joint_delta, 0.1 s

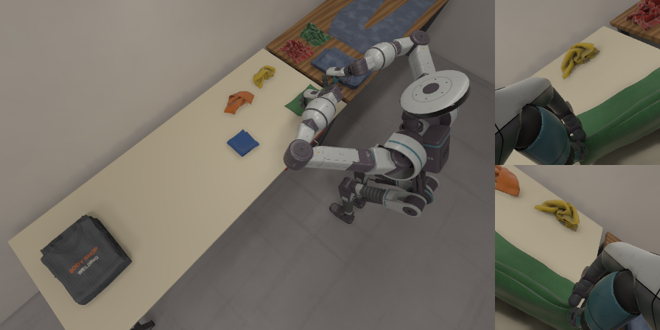R joints 130 56 -91 131 56 -81 79, 663 -145 912, 4 0 -100, 100 0 4, 1, tips 22 48 152, 30 70 154, 6 70 153. L joints 134 47 -96 130 56 -83 87, 660 81 910, 4 0 -100, -100 0 -4, 0, tips 21 -50 151, 29 -71 154, 6 -69 153. Torso joints 292. Base. Camera 270 1105 2178, 27 -33 -90, -74 -68 2

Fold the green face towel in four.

R494502495507492500506499t500507498i500495498m500499499 L494501496507493499506500t501494498i500506498m500500499 B500500500
